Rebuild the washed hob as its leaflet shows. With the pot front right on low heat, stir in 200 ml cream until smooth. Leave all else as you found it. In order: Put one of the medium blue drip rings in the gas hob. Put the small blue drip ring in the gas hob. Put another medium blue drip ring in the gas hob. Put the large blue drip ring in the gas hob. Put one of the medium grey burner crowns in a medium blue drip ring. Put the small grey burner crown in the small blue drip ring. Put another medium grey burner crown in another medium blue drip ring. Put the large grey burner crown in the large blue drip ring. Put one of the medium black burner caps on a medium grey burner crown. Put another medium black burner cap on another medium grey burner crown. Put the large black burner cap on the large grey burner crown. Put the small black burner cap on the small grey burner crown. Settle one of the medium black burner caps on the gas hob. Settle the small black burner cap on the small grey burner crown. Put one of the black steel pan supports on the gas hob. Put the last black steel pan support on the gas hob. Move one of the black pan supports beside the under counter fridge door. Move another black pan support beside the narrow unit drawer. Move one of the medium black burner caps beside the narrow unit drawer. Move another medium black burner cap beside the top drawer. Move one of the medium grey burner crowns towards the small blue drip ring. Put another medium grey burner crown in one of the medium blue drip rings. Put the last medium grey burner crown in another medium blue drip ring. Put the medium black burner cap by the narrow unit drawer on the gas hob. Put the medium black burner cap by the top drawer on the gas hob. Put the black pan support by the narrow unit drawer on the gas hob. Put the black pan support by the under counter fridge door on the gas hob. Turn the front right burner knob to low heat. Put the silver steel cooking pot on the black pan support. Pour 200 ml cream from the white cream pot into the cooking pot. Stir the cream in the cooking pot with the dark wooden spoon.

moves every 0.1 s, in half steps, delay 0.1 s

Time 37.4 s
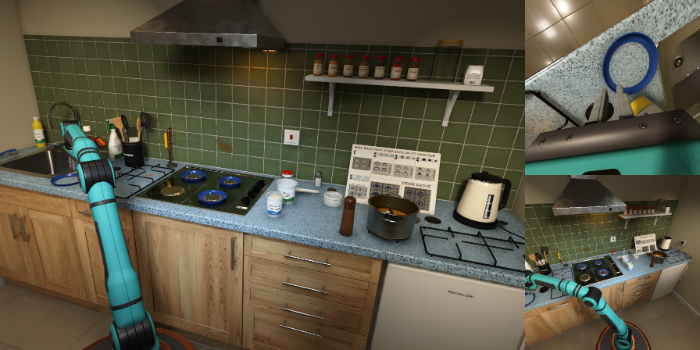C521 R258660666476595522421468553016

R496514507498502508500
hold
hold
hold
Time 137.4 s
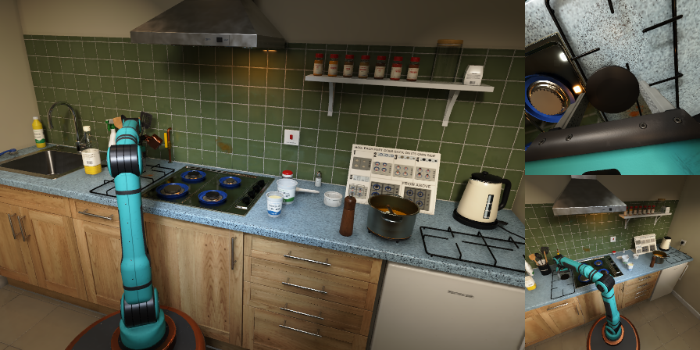C521 R343660669499600499408499539091

R675512451500468498500
R673512453500470498500
R658512455500472498500
R637512462500476498500
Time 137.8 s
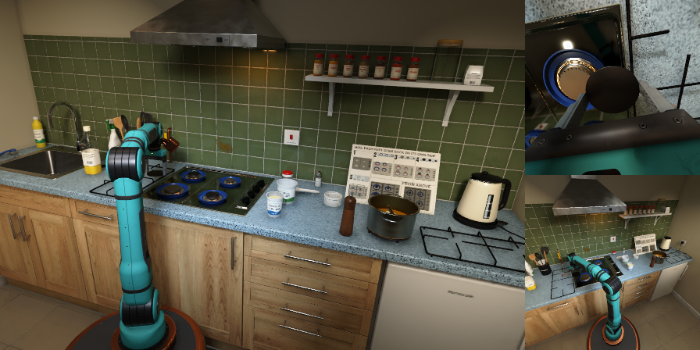C521 R371662662499600499402499522091

R596520473500482498500
R558526484
R525522492
R509512496
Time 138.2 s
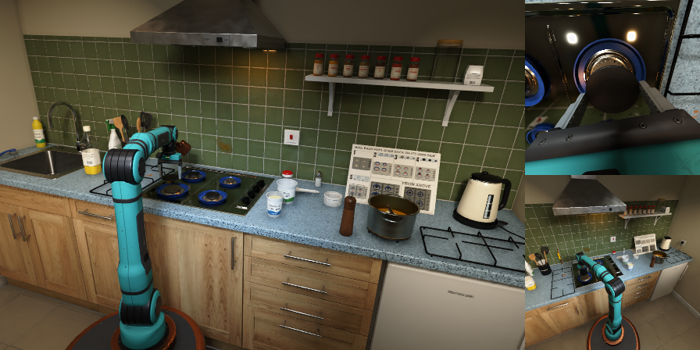C521 R389665657500600499401500511091

hold
hold
hold
R499506496
R499516496
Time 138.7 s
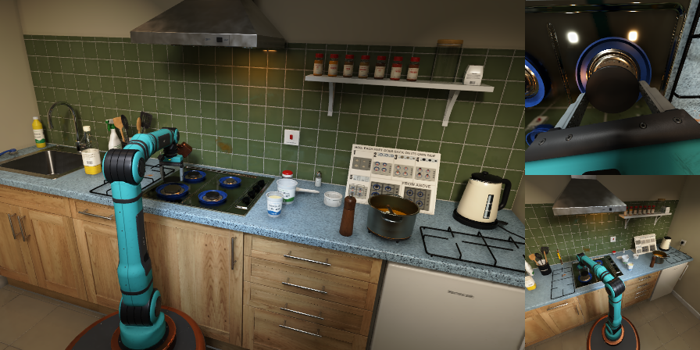C521 R390667657500600499401500510091

R497530495
R497540495502500500500
R497542495
R499536496
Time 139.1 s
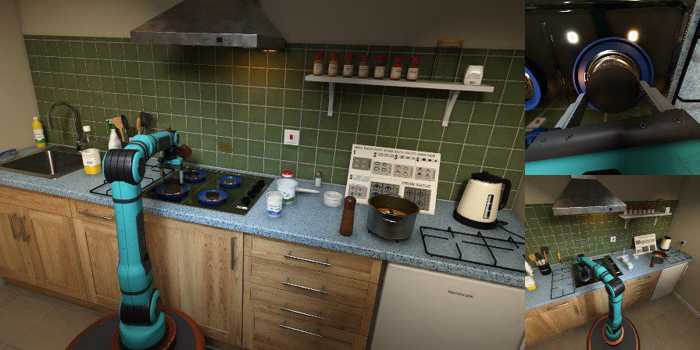C521 R390671656500600499401500510091

R499528496
R501522496
R500514498
R500506498500500500510
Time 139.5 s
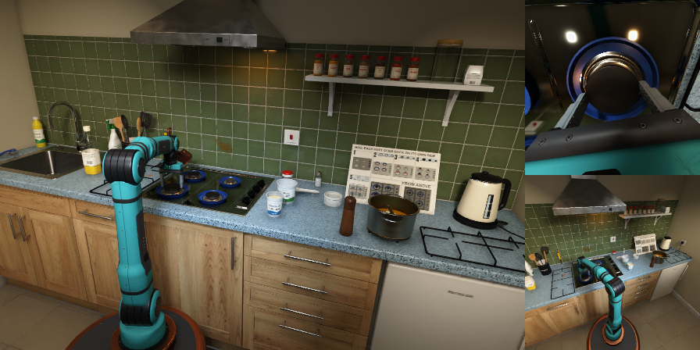C521 R389677656500600500401500510091

hold
hold
hold
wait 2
R501484496
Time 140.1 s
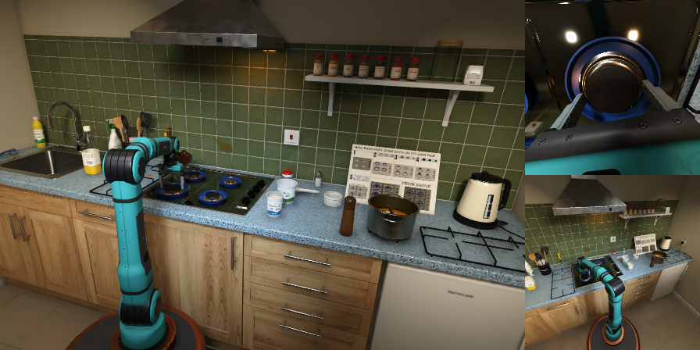C521 R389678656500600500401500510101

R500468494502502500500
R499458489503510497500
R498456485506518491500
R498464483508534484500
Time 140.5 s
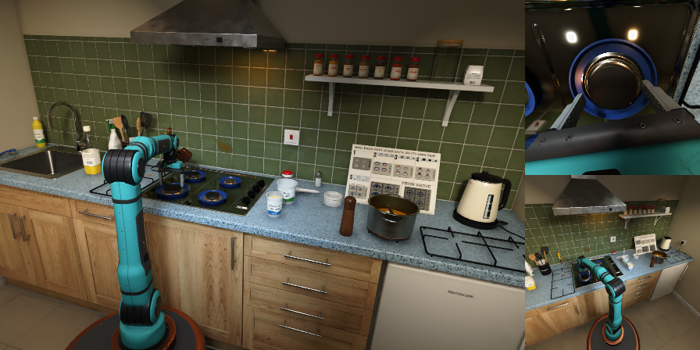C521 R389674655501600501401501513101

R501472480512548476500
R502478476516558471500
R501482471519564468480
R502484469519566466500
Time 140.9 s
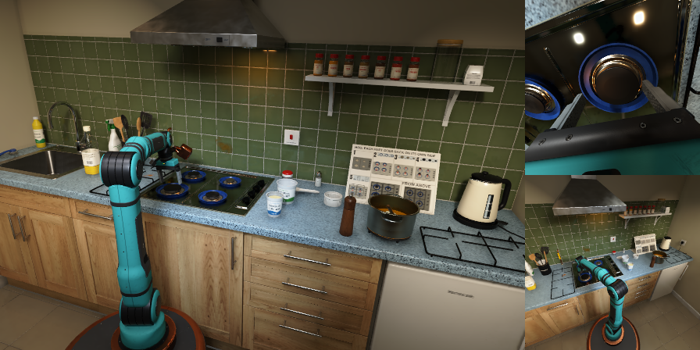C521 R389670652514599505408511539101

R500486467519568466500
R500484467519568466500
R499484465519568466500
R499484465519568466500
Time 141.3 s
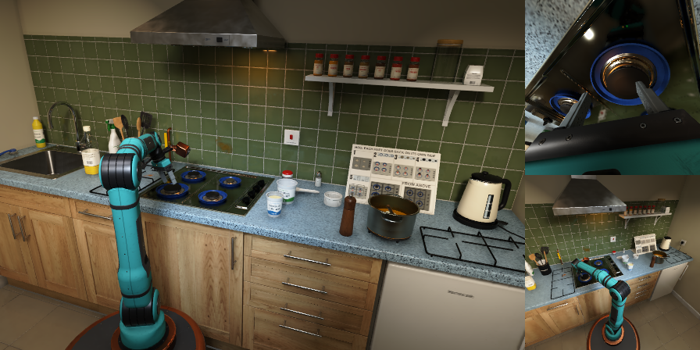C521 R389668647535593506433520571081

R497486462519568468500
R498486460519568468500
R498484460519568468500
R496484460517568465500
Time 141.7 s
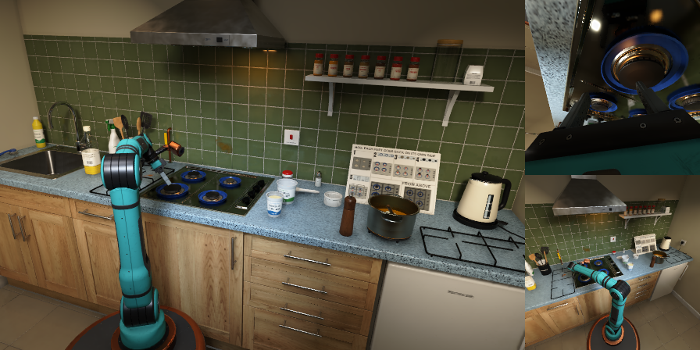C521 R389666642553585499468520593081

R496484460517570465500
R494484459517570467500
R494484459517568467500
R493484461516562471500
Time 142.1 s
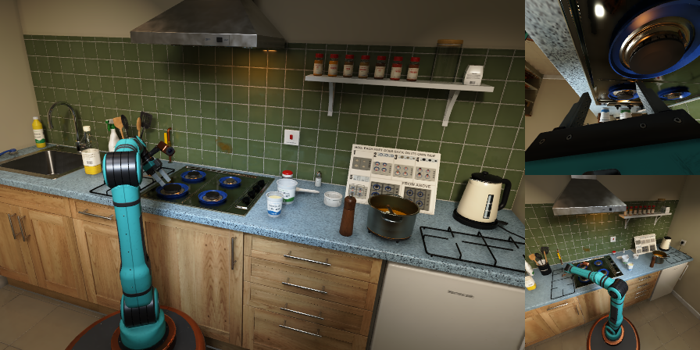C521 R388664636565575485509512599081

R494486466513554474500
R495488472509540482500
R497492479505528487500
R497496487502516492500
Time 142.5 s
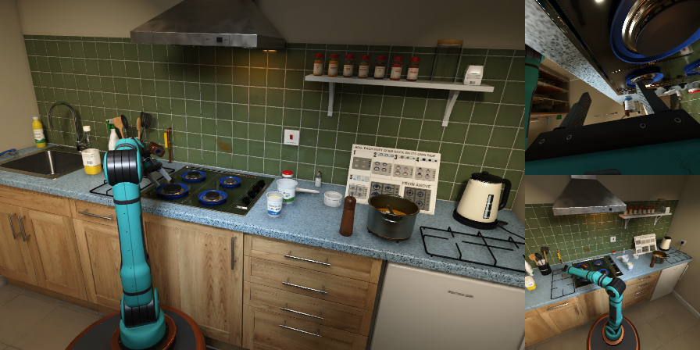C521 R387662631568567471538502593081

hold
R499498496500504498500
hold
hold
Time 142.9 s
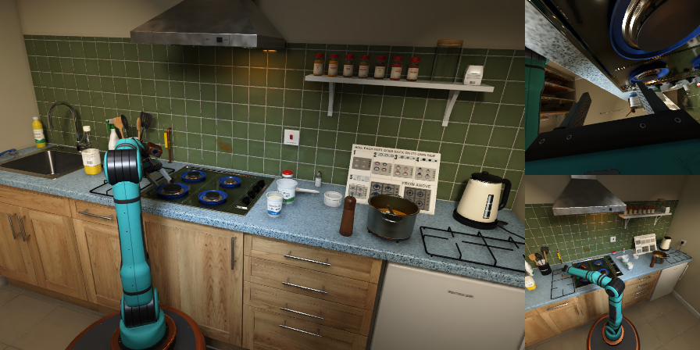C521 R387662630568566468542500591081

hold
B500502500
B498506500
B496513500
B493520500
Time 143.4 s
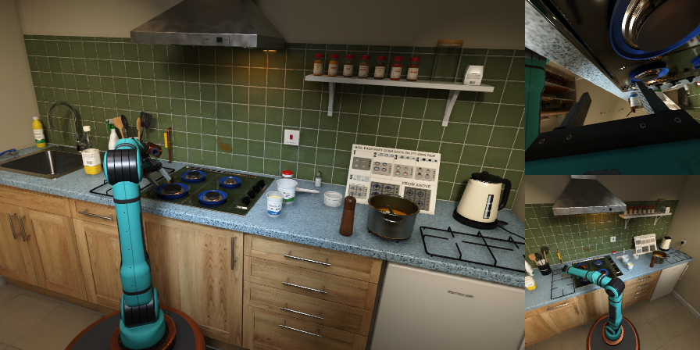C521 R386662630568566468543500590081

B491527500
B489534500
B487541500
B485546500
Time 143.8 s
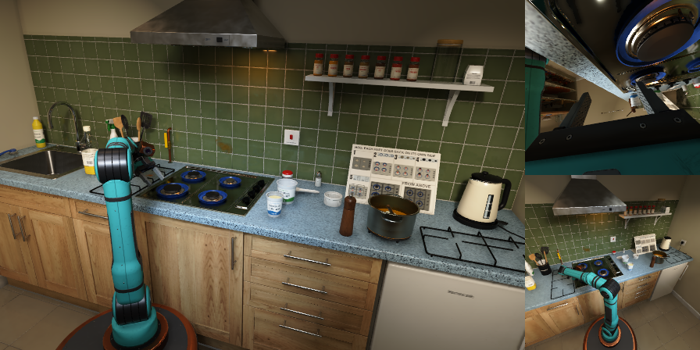C521 R376661633568566468543500590081

B483551499
B482556499
B480561500
B479565500
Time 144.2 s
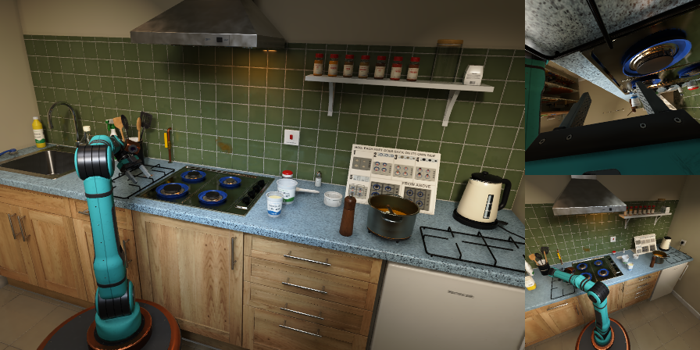C521 R355661640568566468543500590081

B478567500
B478569500
B477571500
B477573500
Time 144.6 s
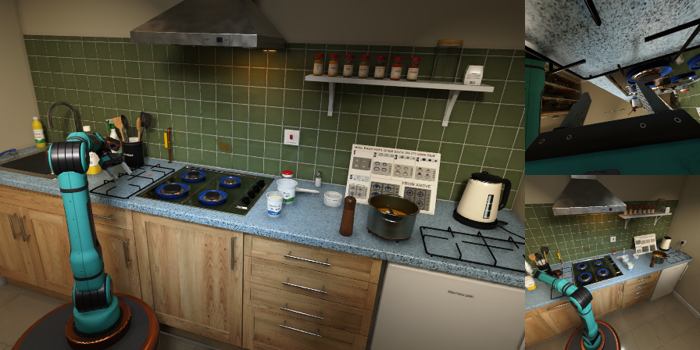C521 R328662650568566468543500590081

B477573500
B477572500
B477570499
B478568499
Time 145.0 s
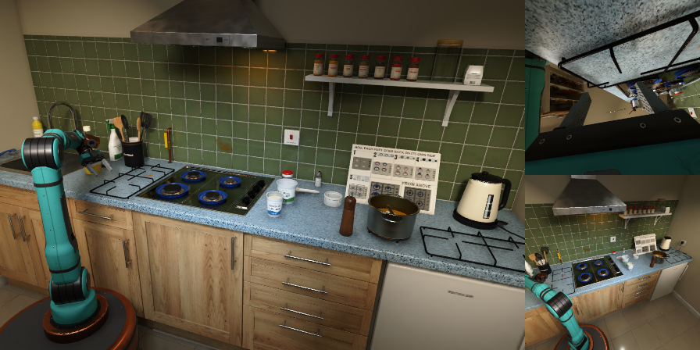C521 R298662660568566468543500590081

B479565500
B480562500
B481558500
B482554500
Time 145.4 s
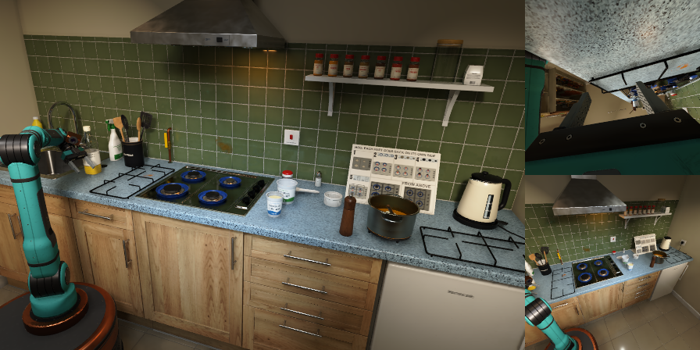C521 R271662669568566468543500590081

B484549500
B486543500
B488536500
B490530500
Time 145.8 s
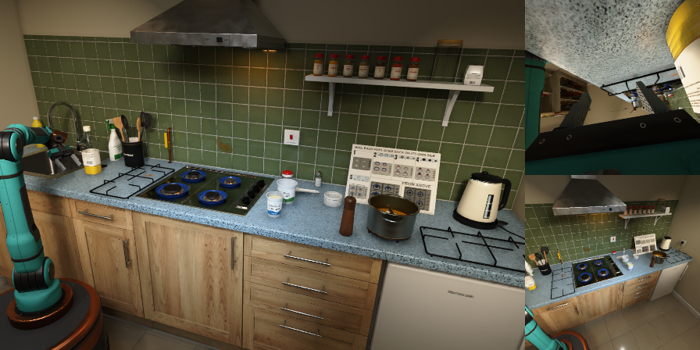C521 R250662676568566468543500590081

B493524500
B495517500
B497509500
hold
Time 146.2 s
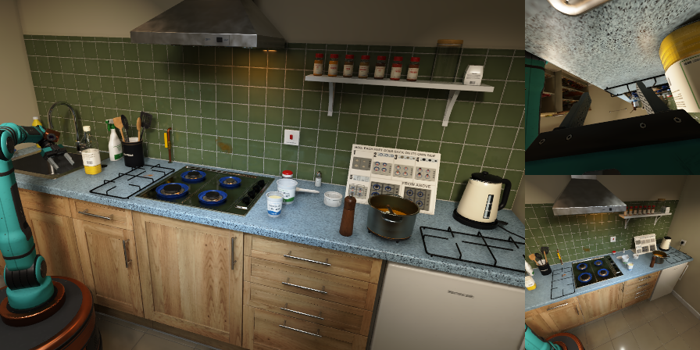C521 R240662680568565468543500590081

hold
R500498498
hold
hold
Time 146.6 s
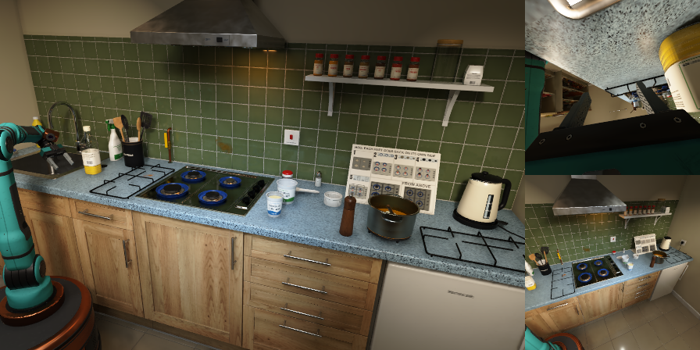C521 R239662680568566468543500590081

hold
R493498511
R483498527
R471498559
R463500590
R469502624
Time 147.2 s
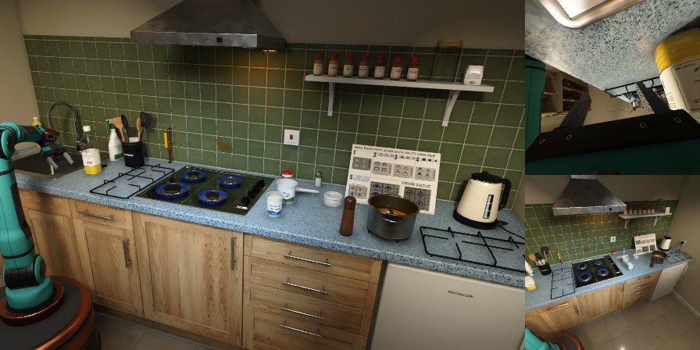C521 R237661684568566468543500590081

R482506652
R510508665
R536512670
R559512667
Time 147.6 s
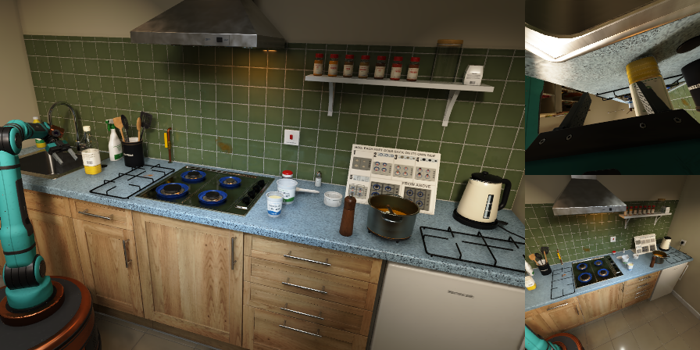C521 R233662706568566467543500590081

R570514662
R572512648
R567510628
R552506598
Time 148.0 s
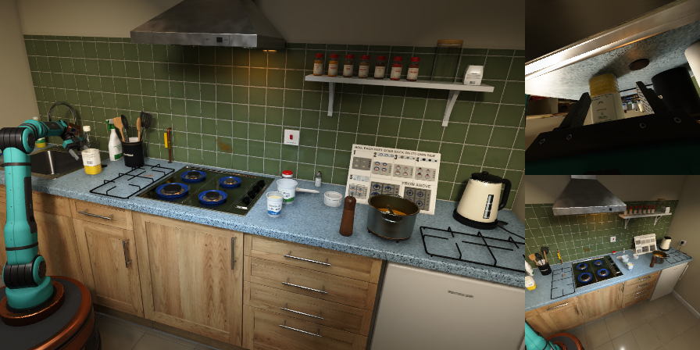C521 R243665733568566467544501590081

R537504567
R522500536
hold
hold
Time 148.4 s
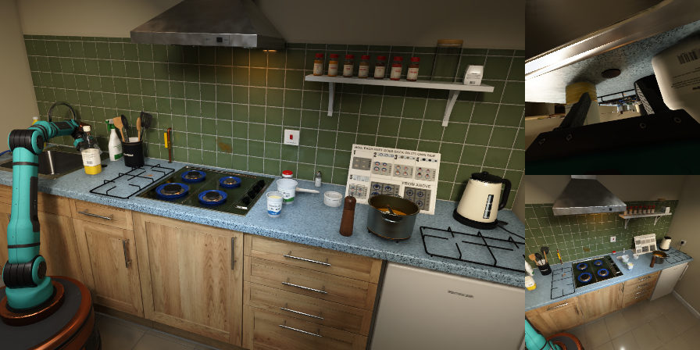C521 R249667746568566467543500590081

hold
hold
R505504495
R512510493
R524520487
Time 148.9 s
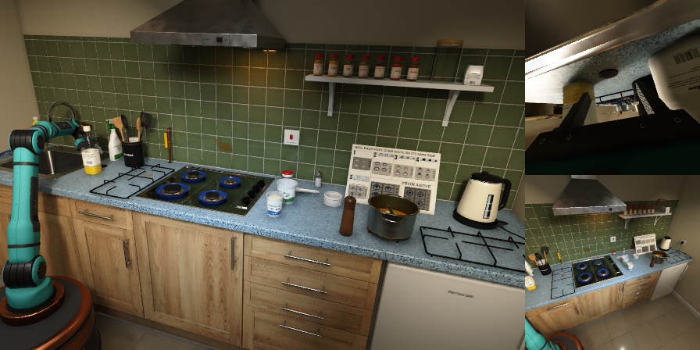C521 R250667747568566468543500590081

R535528484
R540534481
R542536480
R535532482
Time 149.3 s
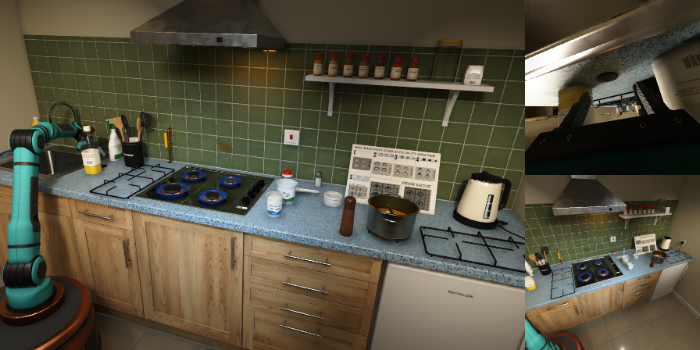C521 R255671745568565468543500590081

R528524486
hold
R508504494
hold
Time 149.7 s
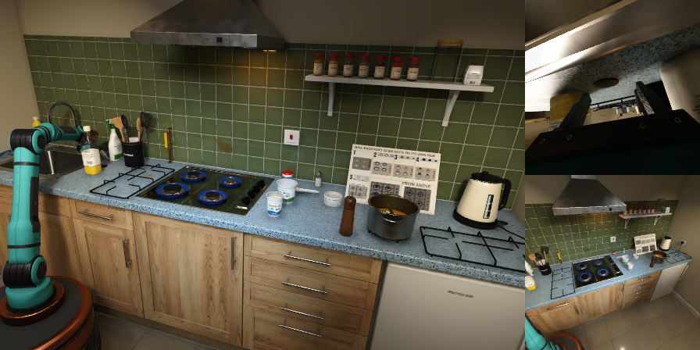C521 R260676743568566468543500590081

R501498496
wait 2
R505502495
R508506494
R513510491
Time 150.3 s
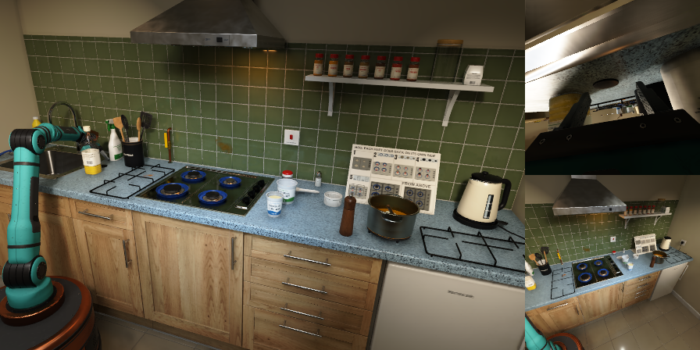C521 R260676743568566468543500590081

R515512491
R515512491
R513510491
R508506492
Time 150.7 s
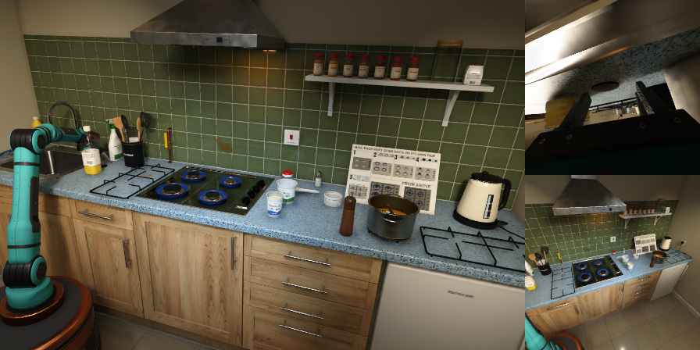C521 R262679742568566468543500590081

hold
hold
hold
R500496498500500502460
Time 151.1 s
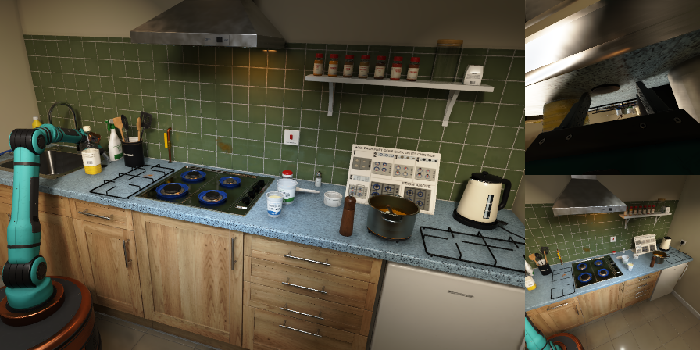C521 R263680741568566468543500590081

R500496498500500502460
R500498498500500500460
R500498498500500500460
R501498496500500500490
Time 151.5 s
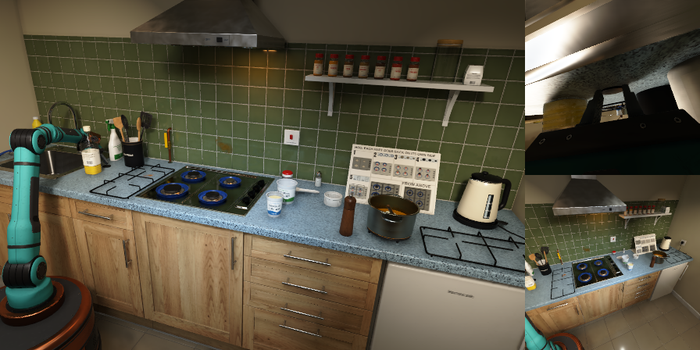C521 R263680741568566467543500590024

R501496496500500500486
hold
hold
R500498498
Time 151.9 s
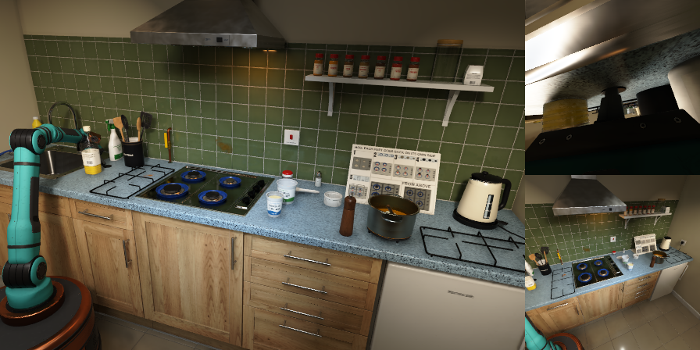C521 R263680741568566467543500590000

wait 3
R500496498500500500540
R500496498500500500540
R500496498500500500540
R500498498500500500540
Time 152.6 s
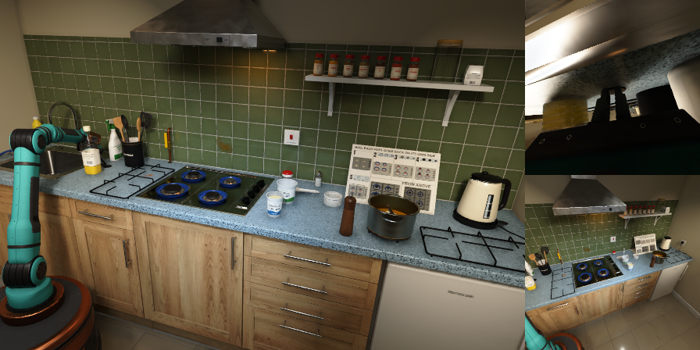C521 R263680741568566467543500590021

R501498496500500500540
hold
hold
hold
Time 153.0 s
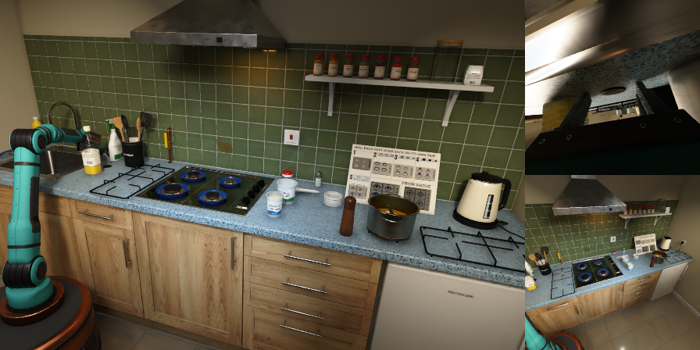C521 R263680741568566467543501590080

R503496497
R509496496
R517496496500502498500
R526496496
R528496497
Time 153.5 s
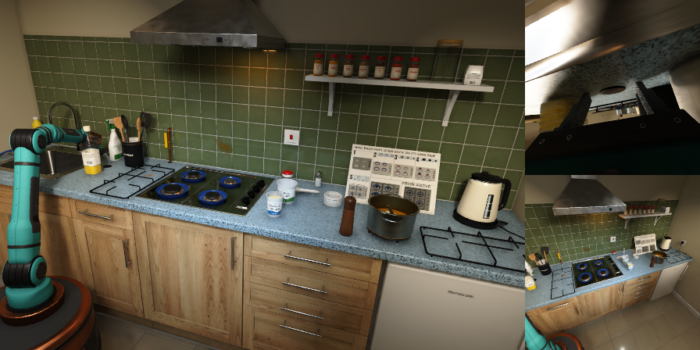C521 R265680741568565467543500590080

R530496495499502498500
R526496494
R520498493
R514498493
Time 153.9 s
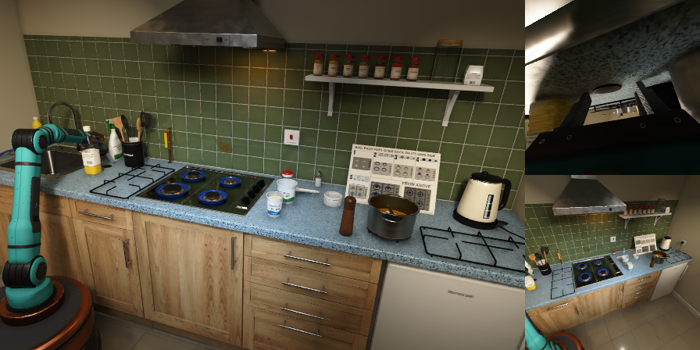C521 R269680741568564466544501590080

hold
R503498497
hold
R500498498502500500460
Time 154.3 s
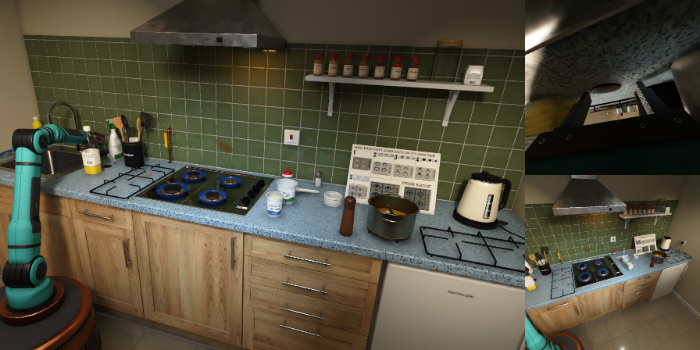C521 R271680740569564466544500590080

R500498498502500500460
R500496498500500500460
R500496498500500500460
R500496498500500500490
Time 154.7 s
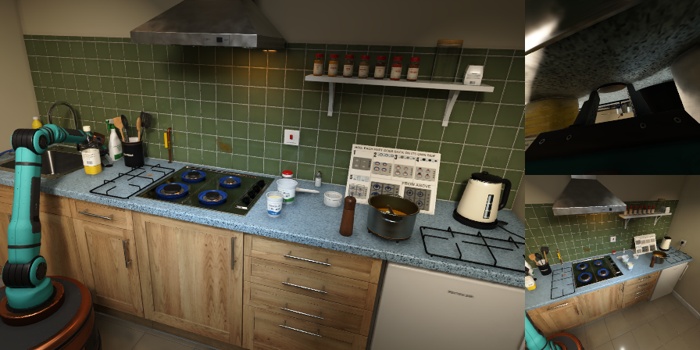C521 R271680740568564466544500590049

R501498496500500500490
R501498496500500500490
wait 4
R490482499
R481466501
R472436503
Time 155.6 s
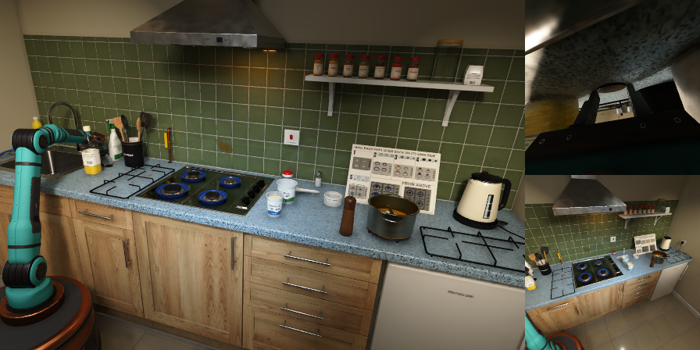C521 R271680740568564466544500590049

R469414500
R470402495
R468406486
R446426476500490500500
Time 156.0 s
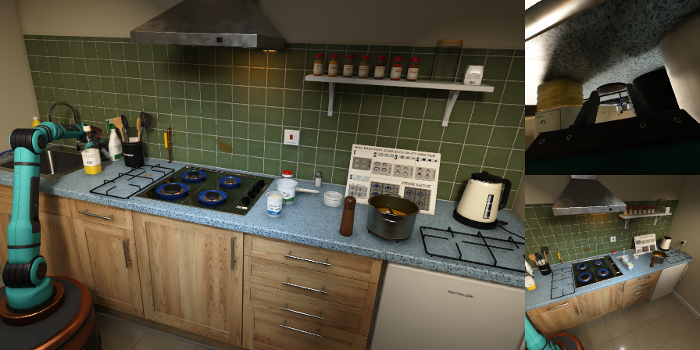C521 R266668741568564466544500590049

R417448469500476500500
R382468452500462500500
R363482430501454502500
R370494395502456509500
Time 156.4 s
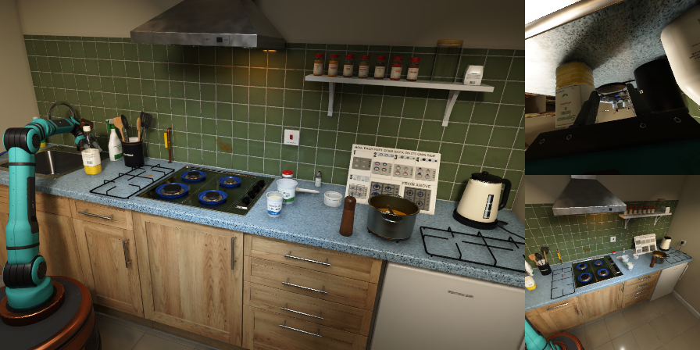C521 R254659737572564473535501594049

R391506361502462515500
R412514335503468519500
R431518326503470521500
R473516328501470527500
